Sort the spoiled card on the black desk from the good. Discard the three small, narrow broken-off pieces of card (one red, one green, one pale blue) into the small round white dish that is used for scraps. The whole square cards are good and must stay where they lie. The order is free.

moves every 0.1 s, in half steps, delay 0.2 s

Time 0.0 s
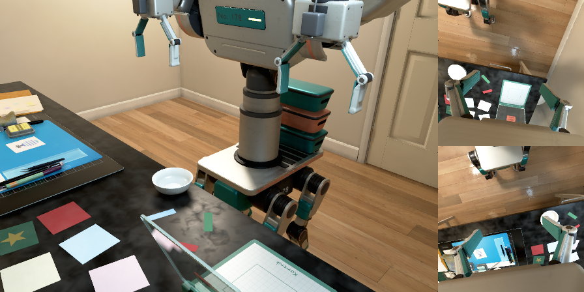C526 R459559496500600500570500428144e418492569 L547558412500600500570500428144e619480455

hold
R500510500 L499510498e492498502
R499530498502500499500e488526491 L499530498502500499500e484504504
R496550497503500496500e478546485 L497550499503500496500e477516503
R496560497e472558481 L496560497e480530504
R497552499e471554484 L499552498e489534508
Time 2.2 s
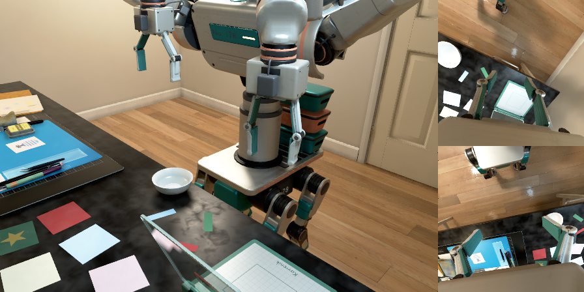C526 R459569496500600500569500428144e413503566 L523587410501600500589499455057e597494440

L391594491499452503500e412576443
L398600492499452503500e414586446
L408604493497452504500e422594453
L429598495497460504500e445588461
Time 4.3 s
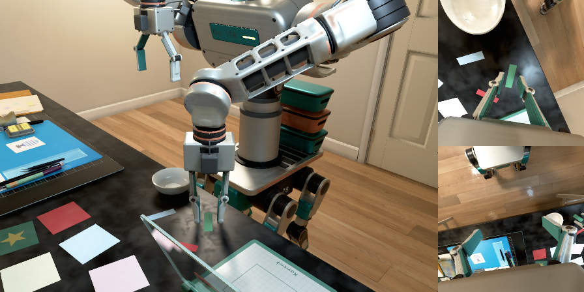C526 R459569496500600500569500428144e413503566 L497620409499600500600501504036e572519424

L500500500
hold
hold
hold
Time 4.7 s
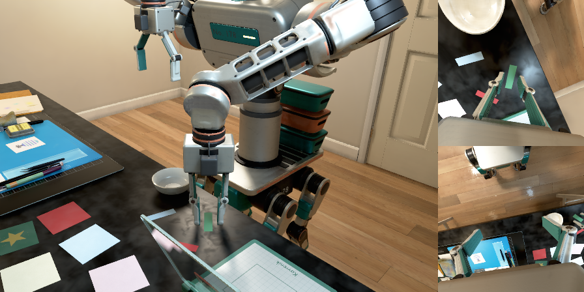C526 R459569496500600500569500428144e413503566 L497621409500600500600500503036e571519424

hold
hold
L500506500
L500512500500500500464
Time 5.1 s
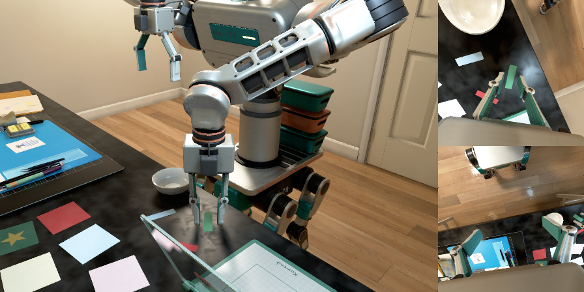C526 R459569496500600500569500428144e413503566 L496621409499600500600501503036e571519424

L502514499
L502518499
hold
hold
hold
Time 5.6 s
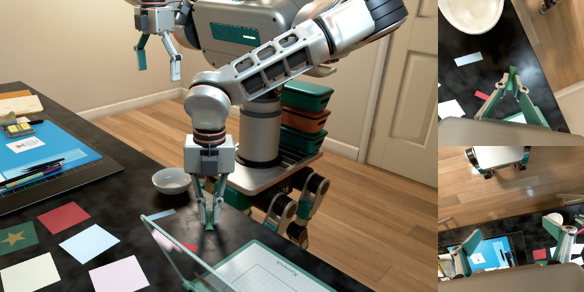C526 R459569496500600500569500428144e413503566 L496622409500600500600501503002e571519424

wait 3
L500488500
L497462504500504500500
L487432518500522500500
L473410538500542500500e500464513
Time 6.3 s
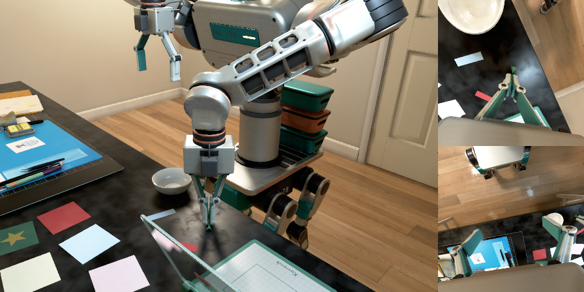C526 R459569496500600500569500428144e413503566 L497622409499600500600501503002e571519424

L456426565500558500500e481482508
L440456582501564497500e464504501
L431486596501566497500e445514500
L427498601500566500500e434512504
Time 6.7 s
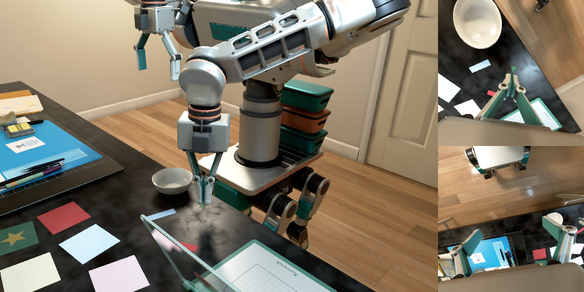C526 R459568496500600500569500428144e413502566 L493610414499600499599501485002e571514426

L425502604500566500500e428506509
L428506602501564502500e424510511
L437510589501554502500e437526505
L448506569501540502500e452546496
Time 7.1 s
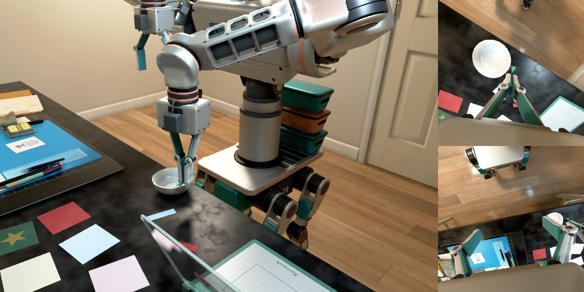C526 R459568496500600500570500428144e413502566 L480608432500600499584500446002e558516427

L469502544501524502500e476542493
Le490528494
hold
hold
